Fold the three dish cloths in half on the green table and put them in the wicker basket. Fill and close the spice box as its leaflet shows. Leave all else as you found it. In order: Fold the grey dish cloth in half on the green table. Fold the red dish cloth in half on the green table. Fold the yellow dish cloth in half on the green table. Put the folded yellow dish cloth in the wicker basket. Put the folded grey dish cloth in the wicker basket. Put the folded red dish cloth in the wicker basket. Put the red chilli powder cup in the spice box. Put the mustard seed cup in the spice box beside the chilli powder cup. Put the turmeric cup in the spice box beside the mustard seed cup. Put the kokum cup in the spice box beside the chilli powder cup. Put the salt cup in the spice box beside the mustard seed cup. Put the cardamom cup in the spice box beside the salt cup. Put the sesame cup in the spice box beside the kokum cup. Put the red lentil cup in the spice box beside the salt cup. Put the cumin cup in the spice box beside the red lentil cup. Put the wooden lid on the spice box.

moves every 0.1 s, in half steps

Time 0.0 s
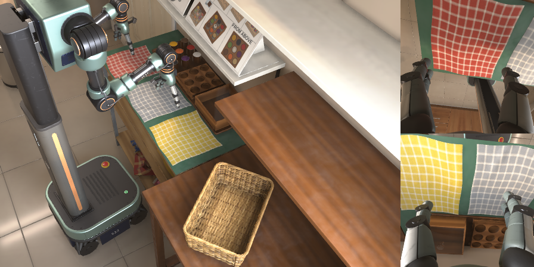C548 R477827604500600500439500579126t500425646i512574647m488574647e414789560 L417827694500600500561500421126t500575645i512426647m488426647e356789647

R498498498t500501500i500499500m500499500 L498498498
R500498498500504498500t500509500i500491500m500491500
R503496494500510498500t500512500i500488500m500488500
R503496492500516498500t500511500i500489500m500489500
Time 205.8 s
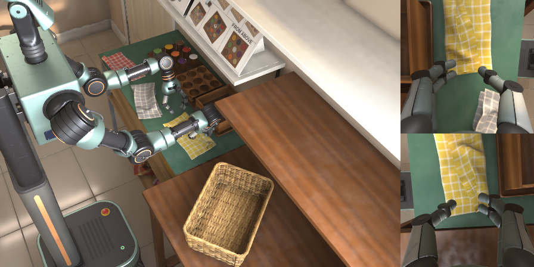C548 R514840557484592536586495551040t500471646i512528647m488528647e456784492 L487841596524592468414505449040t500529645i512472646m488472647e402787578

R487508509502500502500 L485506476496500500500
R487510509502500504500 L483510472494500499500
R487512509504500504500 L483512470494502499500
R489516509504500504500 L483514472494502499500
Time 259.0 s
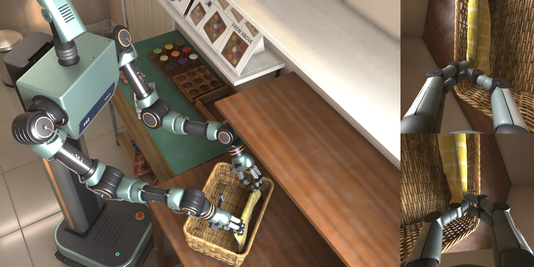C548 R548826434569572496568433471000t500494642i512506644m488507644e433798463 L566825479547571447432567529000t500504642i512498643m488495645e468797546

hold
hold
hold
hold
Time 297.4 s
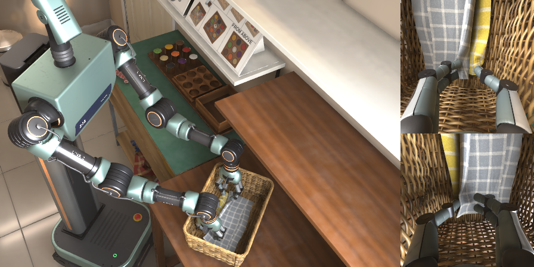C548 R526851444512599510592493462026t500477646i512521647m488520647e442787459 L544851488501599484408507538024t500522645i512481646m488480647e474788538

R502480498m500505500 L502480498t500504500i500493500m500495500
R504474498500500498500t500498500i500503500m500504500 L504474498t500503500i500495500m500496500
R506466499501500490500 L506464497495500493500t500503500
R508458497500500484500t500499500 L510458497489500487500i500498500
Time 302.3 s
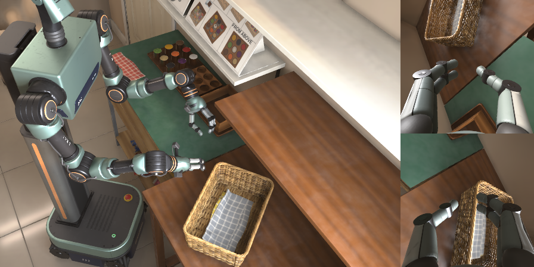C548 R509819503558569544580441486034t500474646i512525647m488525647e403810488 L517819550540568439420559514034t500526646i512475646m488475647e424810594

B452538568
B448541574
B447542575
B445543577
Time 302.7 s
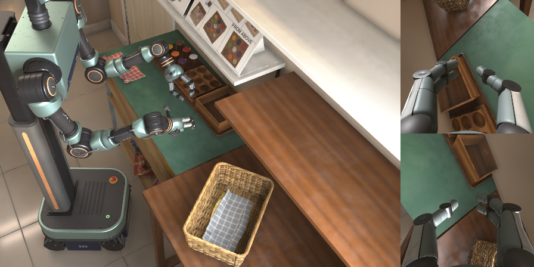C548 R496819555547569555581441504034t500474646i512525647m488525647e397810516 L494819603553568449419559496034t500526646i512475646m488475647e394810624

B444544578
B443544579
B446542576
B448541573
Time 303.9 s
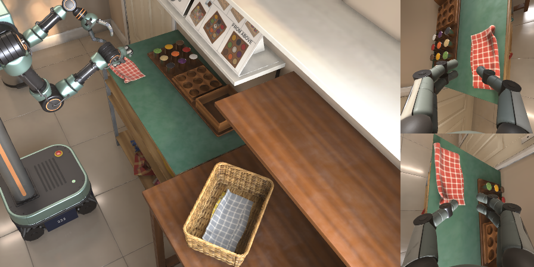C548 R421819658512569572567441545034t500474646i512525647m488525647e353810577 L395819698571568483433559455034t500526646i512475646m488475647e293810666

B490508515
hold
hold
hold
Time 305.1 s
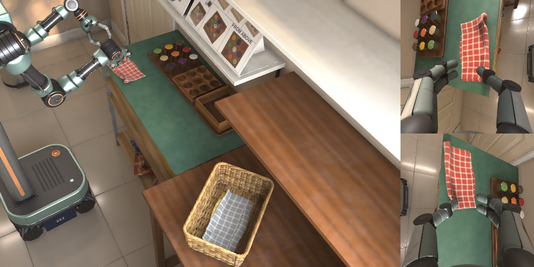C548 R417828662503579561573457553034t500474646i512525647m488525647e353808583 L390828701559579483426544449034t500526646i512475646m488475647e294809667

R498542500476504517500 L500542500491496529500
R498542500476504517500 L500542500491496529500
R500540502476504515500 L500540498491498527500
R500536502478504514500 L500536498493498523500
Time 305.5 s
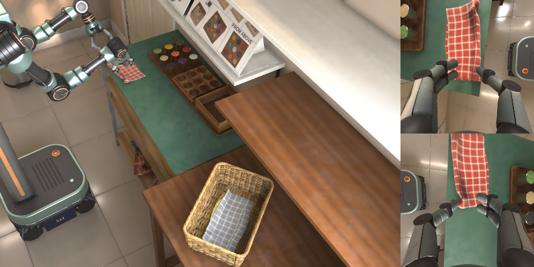C548 R417837662494589546579476556034t500474646i512525647m488525647e357805589 L390837701541588478420524445034t500526646i512475646m488475647e301806670

R498526500485504512500 L500526500496498518500
R498514498491502507500 L498512500497498510500
hold
hold
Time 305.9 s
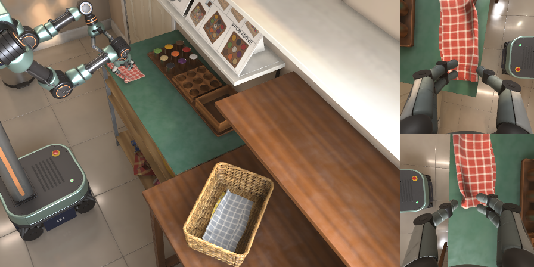C548 R417840662490591541581483557034t500474646i512525647m488525647e360804591 L390840701536590477419518443034t500526646i512475646m488475647e304804671

hold
hold
hold
R500500500 L500500500
R500500500
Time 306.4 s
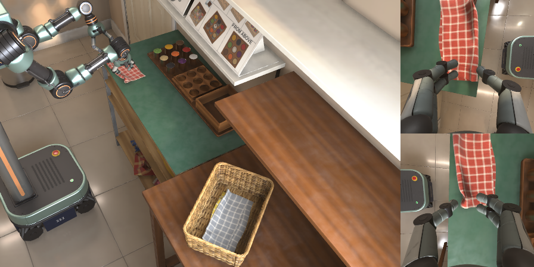C548 R417841662491591541581483557034t500474646i512525647m488525647e360804591 L390841701536590477419518443034t500526646i512475646m488475647e304804671

hold
L500498498
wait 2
R498508500t500499500 L492506499500500504500
R496518504500500502500 L484518500499500506500
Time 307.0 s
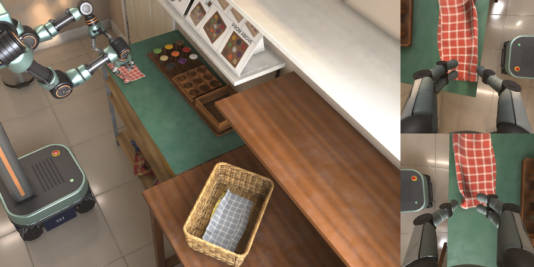C548 R418841662491591541581483557034t500474646i512525647m488525647e360804591 L390841701535591477419517443034t500526646i512475646m488475647e304804671

R493526505500500504500 L480526500499500506500
R493530505497500506500 L480530498497500506500
R494534503497500506500 L484534498497500508500
R496536502499500506500 L488536499497500510500
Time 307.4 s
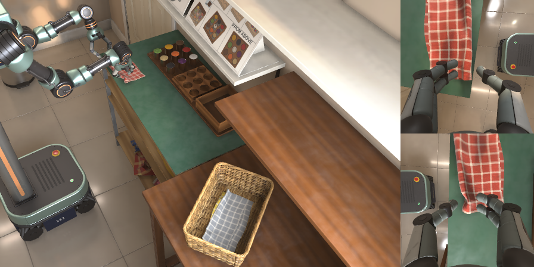C548 R416849663486591540581487557035t500473646i512525647m488525647e361803592 L386849701529592475418511443034t500526646i512475646m488475647e302805672

R498536500500500504500 L492536499
R500534500 L496534500500498504500
R498530500 L496530500
R498524500 L498524500
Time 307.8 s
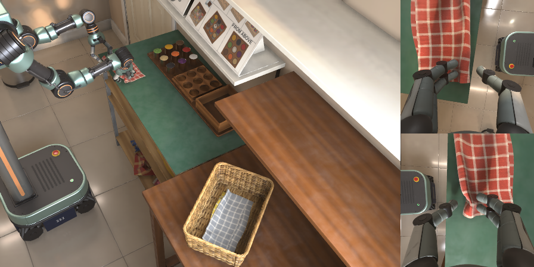C548 R416857663485591539581489557035t500473646i512525647m488525647e362803591 L385856701527593475419508442034t500526646i512475646m488475647e302804672

R498514498 L498514498
Rt500501500i500499500m500499500 Lt500499500m500501500
Rt500505499i500496499m500496499 Lt500495499i500503500m500503500
R500504500t500511497i500491498m500491498 L500502500t500497500
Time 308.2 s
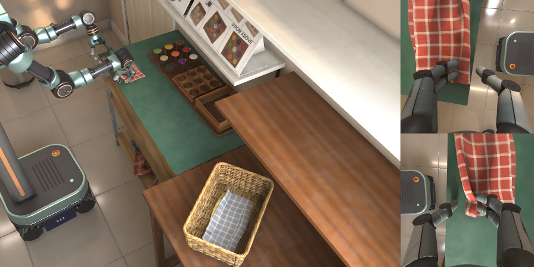C548 R416857663485591539581489557032t500474645i512523646m488524646e362803591 L385857701527593475419509442030t500524645i512476646m488476646e302804672

R502504500500500498500t500521493i500484495m500484495 L502502500500500500500t500494498i500505499m500505499
R502502502t500522491i500483494m500482494 L502502502t500486495i500511497m500512497
R500502500500500498500t500523489i500480492m500478492 L500500500502502498500t500499500i500501500m500500501
R500500500502500496500t500514494i500487495m500485495 L500500500t500493498i500505499m500506499
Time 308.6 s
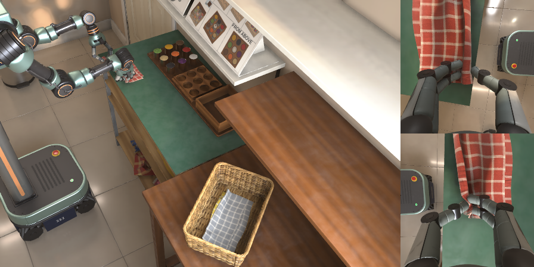C548 R417858664487591540581487557000t500495638i512508642m488510642e362803592 L386858702528593476418510443017t500516643i512483645m488481645e302804672

R500498500t500507498i500492498m500491498 L500500500500500498500t500485494i500513496m500514496
R502498500502500498500t500505499i500493499m500492499 L502500500500498498500t500473486i500522491m500522491
R504500502502500496500t500505499 L502500502502500498500t500477488i500520492m500520492
R504500502502500496500t500508497i500491497m500491497 L502498502502500498500i500517493m500517493
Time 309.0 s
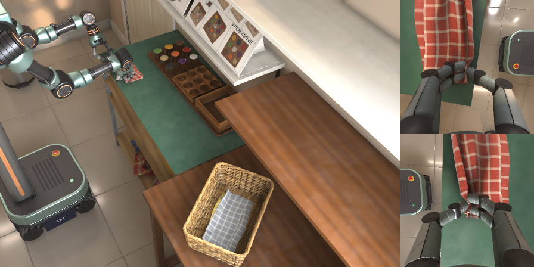C548 R418858664489590542581484557000t500494640i512508644m488508644e361803591 L386858702530593477419512443000t500506640i512490644m488489643e302804672

R504498502502500496500t500512495i500489496m500489496 L502496502502500496500t500482490m500517493
R504498502t500515493i500486494m500486494 L504496502503500494500i500518492m500518493
R504498502t500519490i500483492m500482492 L504496502505500494500t500481489m500518492
R506496503t500520488i500482491m500481491 L504498502505500494500t500480489
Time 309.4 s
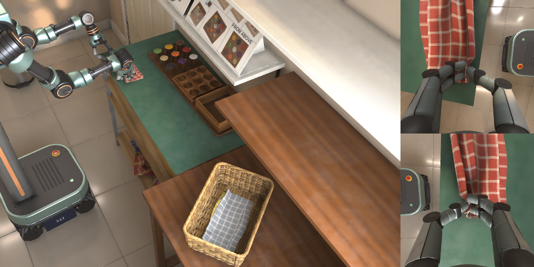C548 R418857665490590542581483557000t500494641i512507644m488508644e361803591 L387857703533592479419516443000t500506641i512490644m488489644e301805672

R506496503t500521488 L504498502i500519491m500519491
R504498502i500481490m500480490
R502500502 L502498502t500480488
hold
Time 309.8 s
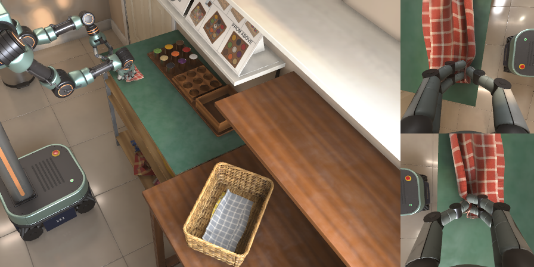C548 R419857665490590542581483557000t500495641i512507644m488508645e362803592 L388857703534592479419517443000t500506641i512490645m488489645e301805672

Li500520490
R500498500 L498496500
R500486500502500498500 L500486500500500498500
R502474500 L502474502500500496500
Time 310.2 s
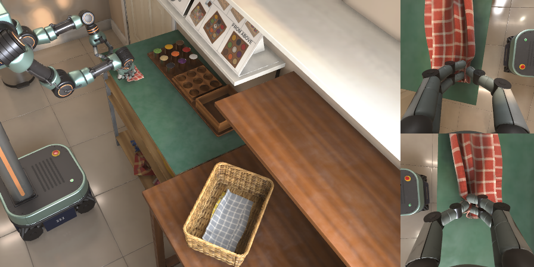C548 R420855666490590543580482556000t500495641i512507644m488508645e362803592 L389855703535592480419518443000t500506641i512490645m488489645e301805672

R504468502504500498500t500521487 L502468502500500496500
R504466504 L504466502500500496500
R502468502504500500500 L504468502500500496500
R504468502504500498500 L502470502500502496500
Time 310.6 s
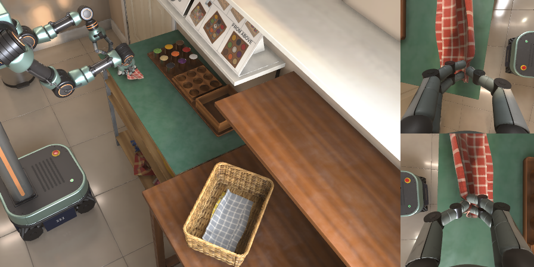C548 R421849667491589546580480556000t500495641i512507644m488508645e363803592 L389849704537591480420520444000t500506641i512490645m488489645e302805672

R502480500 L502480500
hold
L498498498
hold
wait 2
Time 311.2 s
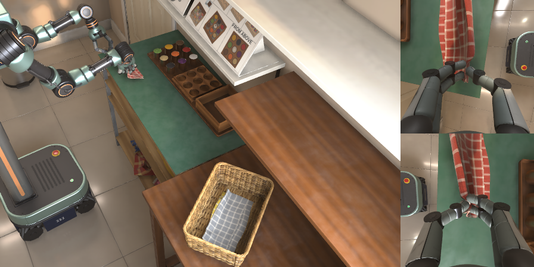C548 R421847667491588546580479556000t500495641i512507644m488508645e363803592 L390847704538590480420521444000t500506641i512490645m488489645e302805672

R500482498502498498500 L504482500500500496500
R500466496504498496500 L508466501503500494500
R501456494507500493500 L508454499505500492500
R499452494507500491500 L507452495505500490500
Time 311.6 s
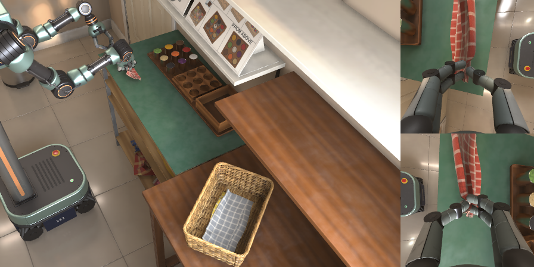C548 R421840666494587549579474555000t500495641i512507644m488508645e362803591 L392840704542589482421526445000t500506641i512490645m488489645e302805672

R495446493509500491500 L503448492504500486500
R491446489513498491500 L497446490502502484500
R482446480515498490500 L488444485502504480500
R473446473515498488500 L480446482503506476500
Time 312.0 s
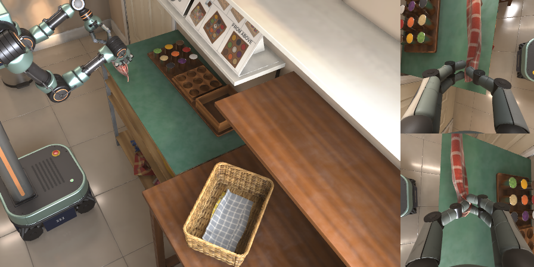C548 R419829663500582557576463553000t500495641i512507644m488508645e358806588 L391829702553583483424537447000t500506641i512490645m488489645e299806669

R469452470517496488500 L474452479501506476500
R467456472521494488500 L470458479501506476500
R467466474521494488500 L468466478503506476500
R468472476519494488500 L468472476505506476500
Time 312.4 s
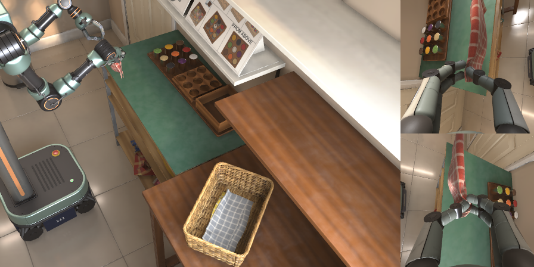C548 R412820658505573569570448549000t500495641i512507644m488508645e350810579 L385820697566572481430551451000t500506641i512490645m488489645e289810666

R470476479517494490500 L468476478504506480500
R474482483515496494500 L472482483502504484500
R485490490508498497500 L483490488501502490500
hold
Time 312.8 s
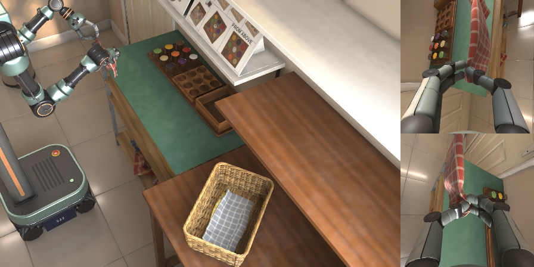C548 R408817655507566575566441546000t500495641i512507644m488508645e345812571 L380817694573566481434559453000t500506641i512490645m488489645e280812664

R500498500
hold
L498498500
B503497496
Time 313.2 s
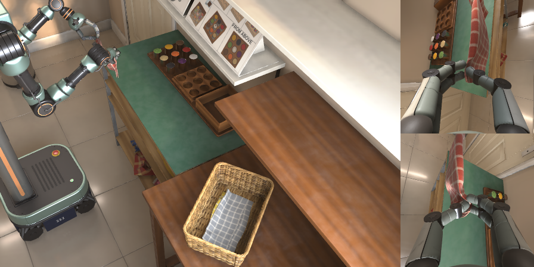C548 R408817655507566574566441546000t500495641i512507644m488508645e345812571 L381817694572566481434559453000t500506641i512490645m488489645e280812663

B509492488
B515486478
B520481469
B525476462
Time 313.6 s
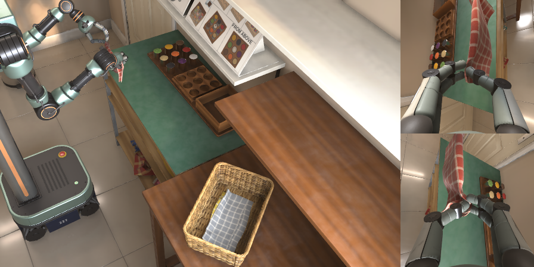C548 R421817645512567574570441541000t500495641i512507644m488508645e351812567 L397817686571566475431559458000t500506641i512490645m488489645e291812663

B530471455
B534467448
R498498496 B538462441
B542458435
